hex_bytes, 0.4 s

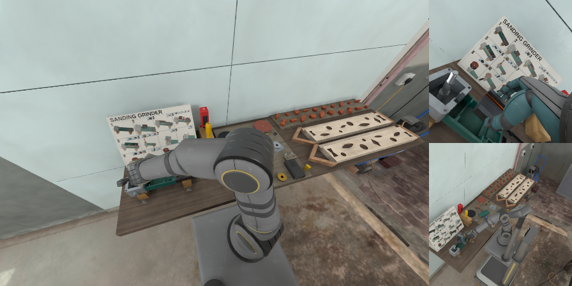R -260 539 311, -7 100 5, -25 -7 97, 45, tips 12 8 105, 18 65 105, 3 66 105. Base. Camera 676, 0 76 65, 100 0 0

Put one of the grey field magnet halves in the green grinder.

8097D78378068077EDA12800800800800800800800800800800800800
